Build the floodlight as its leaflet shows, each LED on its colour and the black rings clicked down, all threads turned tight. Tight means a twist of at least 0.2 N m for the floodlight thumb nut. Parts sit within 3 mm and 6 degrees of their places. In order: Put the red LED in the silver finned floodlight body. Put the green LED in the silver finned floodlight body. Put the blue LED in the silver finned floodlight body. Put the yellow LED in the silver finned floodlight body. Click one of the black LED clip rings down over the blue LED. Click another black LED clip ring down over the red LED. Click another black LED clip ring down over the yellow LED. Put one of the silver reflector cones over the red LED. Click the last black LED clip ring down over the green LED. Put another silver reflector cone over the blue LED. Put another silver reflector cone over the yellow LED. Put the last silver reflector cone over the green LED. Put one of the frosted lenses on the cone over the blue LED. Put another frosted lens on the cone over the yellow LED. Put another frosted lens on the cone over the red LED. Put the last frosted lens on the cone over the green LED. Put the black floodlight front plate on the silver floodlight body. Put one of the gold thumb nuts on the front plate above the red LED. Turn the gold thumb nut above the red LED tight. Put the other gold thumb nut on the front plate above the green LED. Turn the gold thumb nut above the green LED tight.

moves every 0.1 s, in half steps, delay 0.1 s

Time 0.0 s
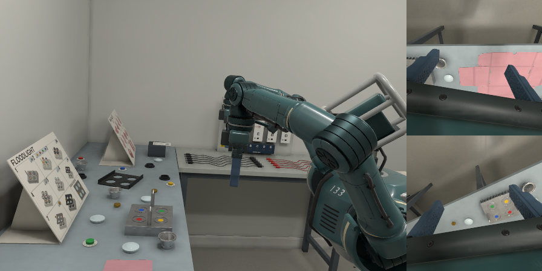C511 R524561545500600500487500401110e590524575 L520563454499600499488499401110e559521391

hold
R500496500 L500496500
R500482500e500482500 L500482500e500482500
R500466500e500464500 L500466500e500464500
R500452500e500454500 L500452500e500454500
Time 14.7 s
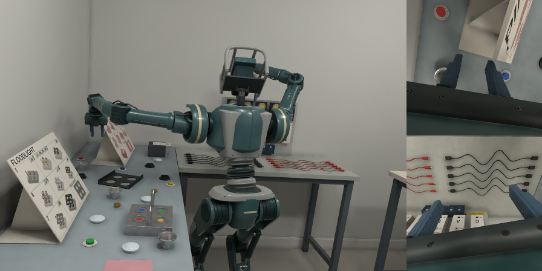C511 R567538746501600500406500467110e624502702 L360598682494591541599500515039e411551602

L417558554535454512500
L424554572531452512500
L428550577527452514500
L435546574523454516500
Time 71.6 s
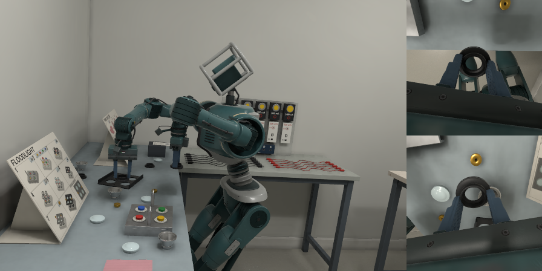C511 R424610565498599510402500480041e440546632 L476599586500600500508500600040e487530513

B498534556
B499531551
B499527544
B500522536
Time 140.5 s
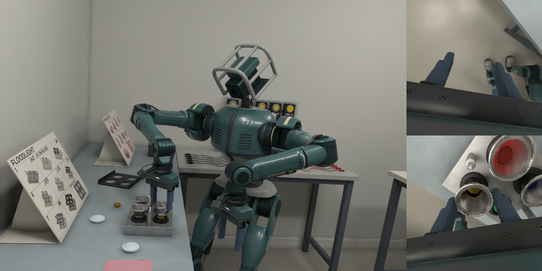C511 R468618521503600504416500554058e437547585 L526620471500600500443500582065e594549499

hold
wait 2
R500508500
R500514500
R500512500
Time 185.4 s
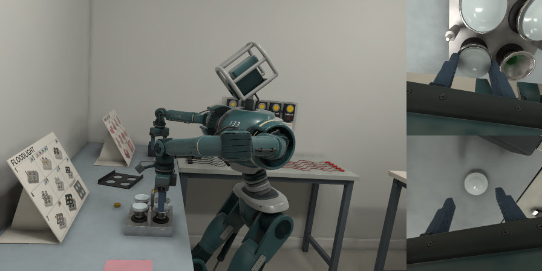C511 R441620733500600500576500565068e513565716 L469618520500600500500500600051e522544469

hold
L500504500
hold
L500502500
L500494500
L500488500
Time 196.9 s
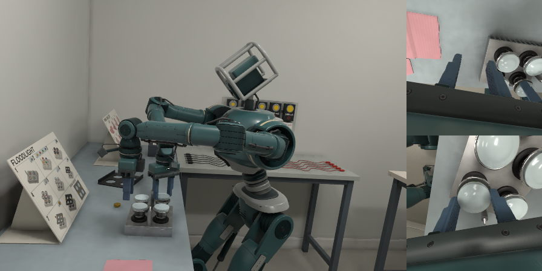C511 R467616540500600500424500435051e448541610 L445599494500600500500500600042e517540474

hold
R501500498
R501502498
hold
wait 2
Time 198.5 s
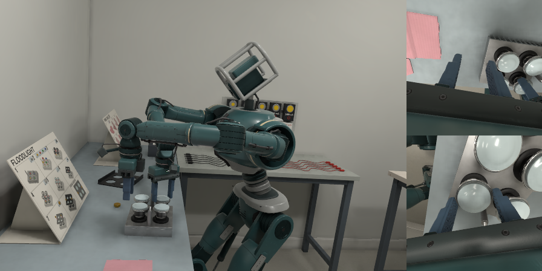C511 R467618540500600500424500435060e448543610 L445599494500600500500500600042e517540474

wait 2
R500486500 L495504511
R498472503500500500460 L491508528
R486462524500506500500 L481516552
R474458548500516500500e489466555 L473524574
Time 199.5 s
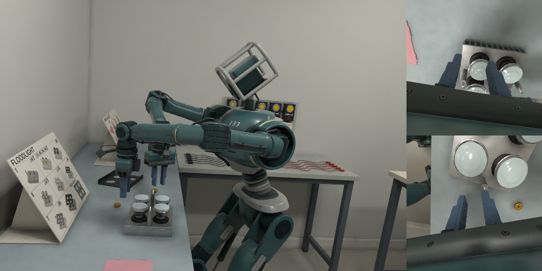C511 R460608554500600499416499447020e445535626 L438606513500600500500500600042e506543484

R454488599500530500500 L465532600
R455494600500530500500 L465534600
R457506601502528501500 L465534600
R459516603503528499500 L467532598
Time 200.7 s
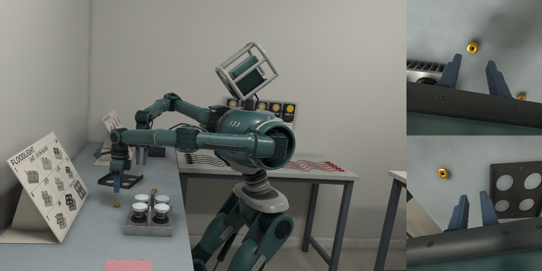C511 R433610617500600499400500507020e459542687 L421621559500600500500500600042e487555523

R471506563502518501500
R482504541500512500500
R492502519
hold
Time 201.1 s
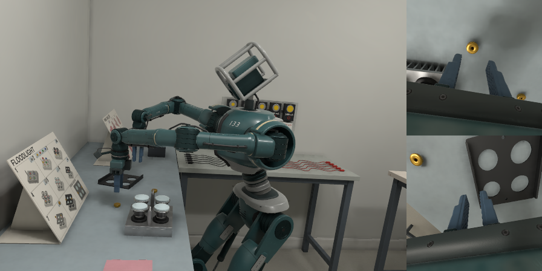C511 R427611631500600500402500521020e466547695 L422620559500600500500500600042e487555523

hold
hold
hold
R501514498e496494495
R501534498
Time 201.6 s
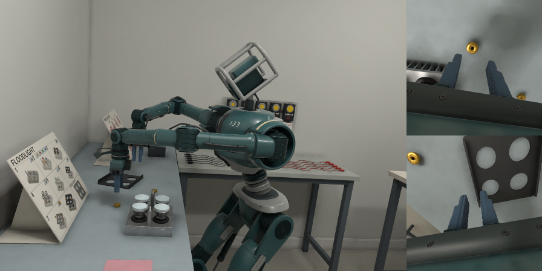C511 R426611632500600500402500521020e466547695 L422620559500600500500500600042e487555523

R502564497500502500500
R502588497
R502594497
R501584498
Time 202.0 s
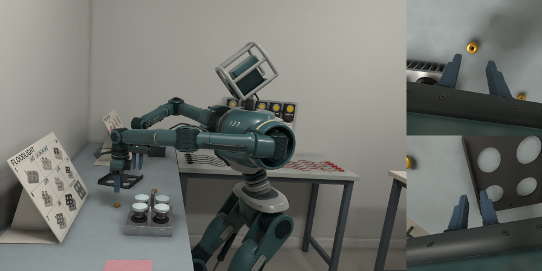C511 R427623632500600500402500522020e464548693 L422620559500600500500500600042e487554523

R501562498
R500538500
R500516500e498512499
hold
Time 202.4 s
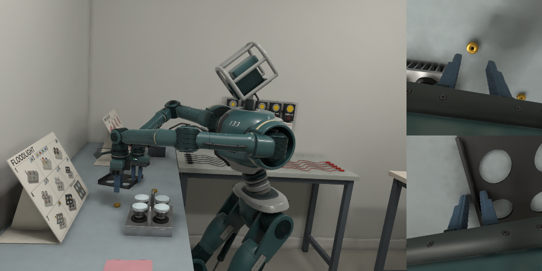C511 R427637631500600500402500522020e461552691 L422620559500600500500500600042e487554523

hold
hold
hold
hold
R500500500500500500480
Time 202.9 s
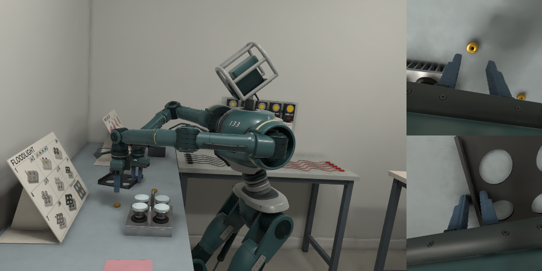C511 R427637631500600500402500522020e461553691 L422620559500600500500500600042e487555523

hold
hold
hold
hold
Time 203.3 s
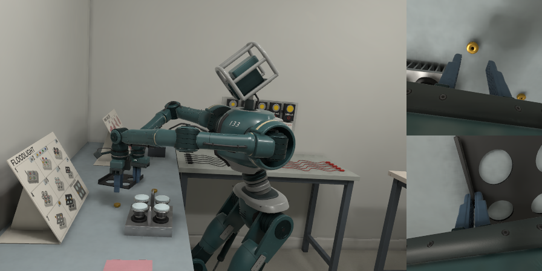C511 R427637631500600500402500522004e461553691 L422620559500600500500500600042e487555523

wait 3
L499518497
L498540496
L499566494
L498580496
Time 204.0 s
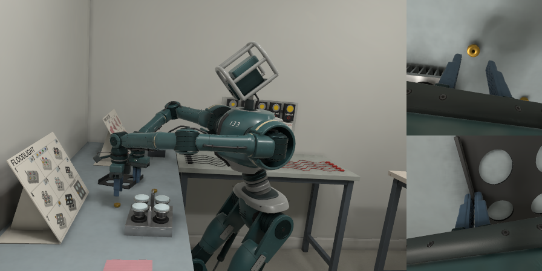C511 R427637631500600500402500522004e461553691 L421626559500600500500500600042e487557524

L499570497
L498544499
L498518499
L500506500
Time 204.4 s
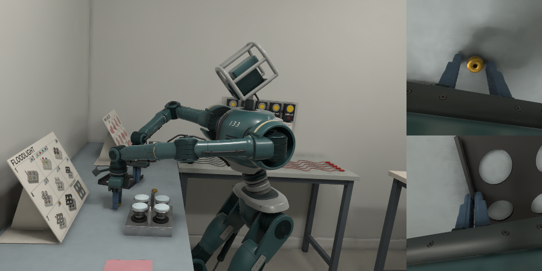C511 R427637631500600500402500522004e461553691 L421638558500600500500500600042e487565526

hold
L500500500
L500500500500500500475
hold
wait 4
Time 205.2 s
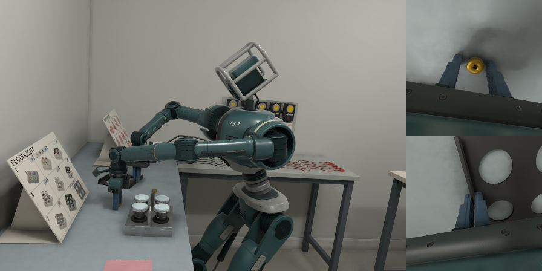C511 R427637631500600500402500522004e461553691 L421639558500600500500500600038e487565526

hold
hold
hold
L500500500500500500492
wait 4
R500486500 L500488500
R503474495 L501474496500496500500
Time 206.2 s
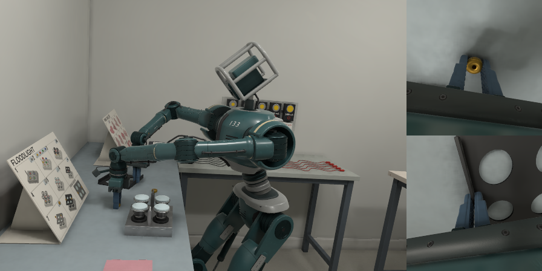C511 R427637631500600500402500522004e461553691 L421639558500600500500500600023e487565526

R516462470497496501500 L507460476500482500500
R531460441496492502500 L513458453501466498500
R542460417493492503500 L515454433501452498500e514456427
R548460409493492503500 L517454422500444500500
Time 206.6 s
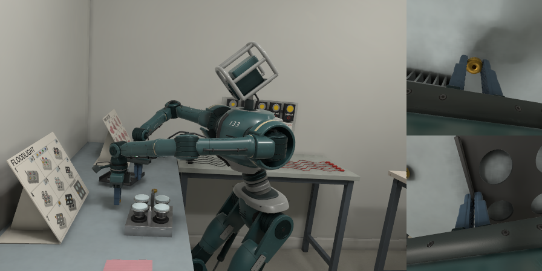C511 R430631625500600498402500519004e461551690 L422632553500600500488500599023e487560519

R550460406492490502500 L519452419500442500500
R551460404492490502500e466476450 L521452420500442500500
R551462404490490500500e466474440 L520454421498442499500
R550460406490490500500e468474434 L523454421499442497500
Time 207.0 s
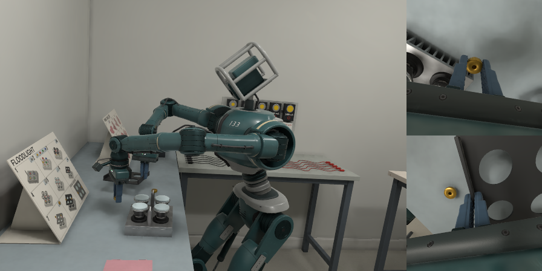C511 R440623606499600493401500513004e454548681 L426622537499600500449499586023e492551503

R548460405490492500500 L524454422501440498500
R548462402490492500500 L527454422500440500500
R550464403492492502500 L532458422498442499500
R548466405493492503500 L535460424499442497500
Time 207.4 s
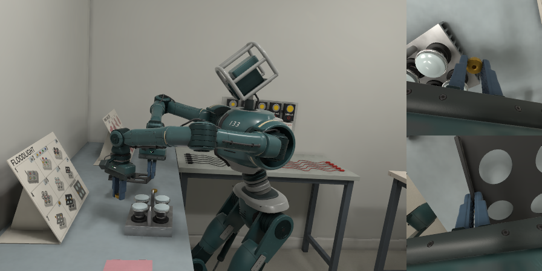C511 R450615586500599486400501507004e447543666 L431612520499600500418499557023e500544491

R550468403497492501500e482474403 L538460424501442498500
R550474403500494500500e489474393 L538462424501442498500
R550478403504494501500e497478381 L535466427501446498500
R548482405509492501500e506482378 L532472435501452498500
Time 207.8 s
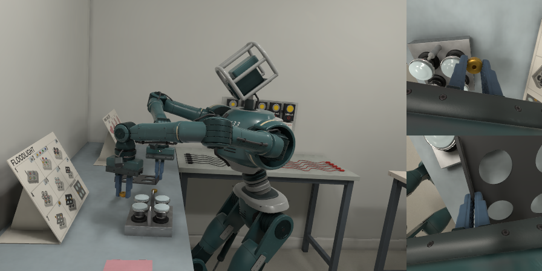C511 R461608566500599484400500502004e444538645 L439604505500600500402500518023e510538481

R548484402512492501500e517486373 L524478454500464500500
R547486404513492499500e527494373 L515486471500478500500
R545490410514492500500e535496381 L506492487500490500500
R539492418513494502500
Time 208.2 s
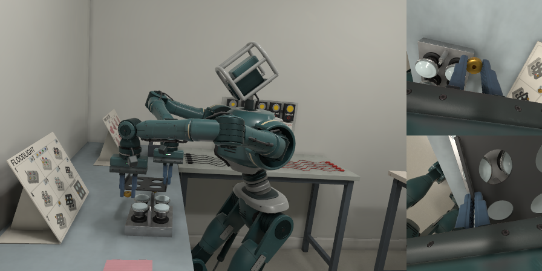C511 R471605545501600492400501496004e447536619 L445599494500600500400500491023e517536475

R530494438508496503500
R519494462504496501500
R509498484
hold
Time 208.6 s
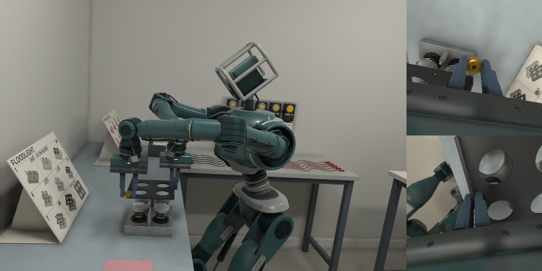C511 R477604532501600500400501493004e454536602 L445599494500600500401500490023e517536475

hold
hold
R497510501501502503500
R497522498499502504500
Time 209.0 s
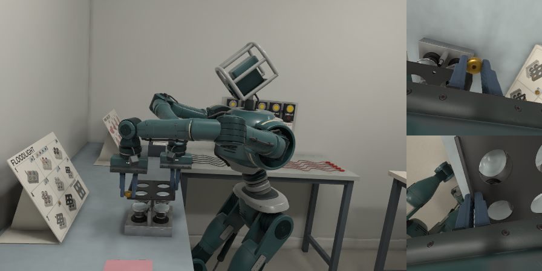C511 R477604531501600500400501492004e454536601 L445599494500600500401500490023e517536475

R498530499
R500528500
R500518500
hold
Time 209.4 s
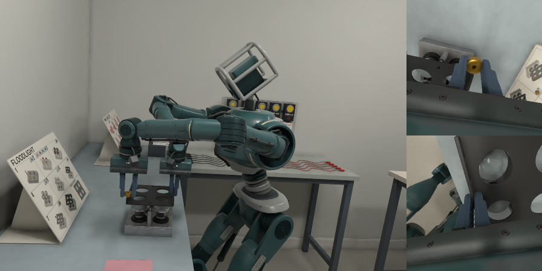C511 R477610531499600500400499493004e454538600 L445599494500600500401500490023e517536475

hold
hold
R502498501499498502500
R503500502499496502500
R502500501499496502500
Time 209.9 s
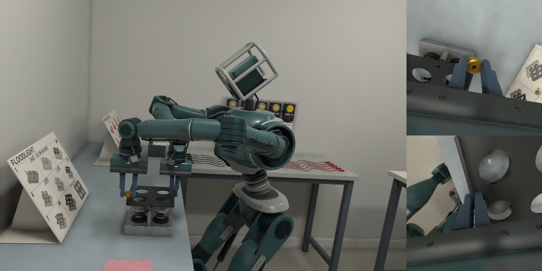C511 R477610531499600499400499492004e454539600 L445599494500600500401500490023e517536475

hold
hold
R500500500
R498502499500502500500
hold
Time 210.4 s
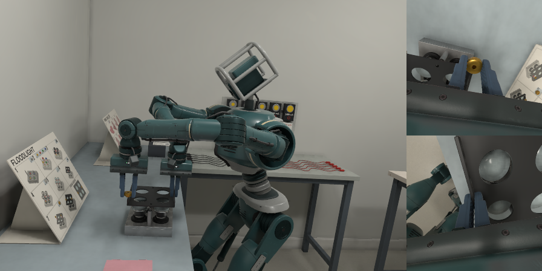C511 R477610531499600499400499491004e454539600 L445599494500600500401500490023e517536475

hold
hold
R501504498
R503510499499500502500
hold
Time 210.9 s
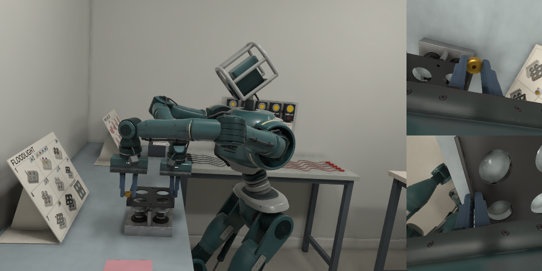C511 R477611531499600499400499492004e454539600 L445599494500600500401500490023e517536475

hold
hold
R501500503
hold
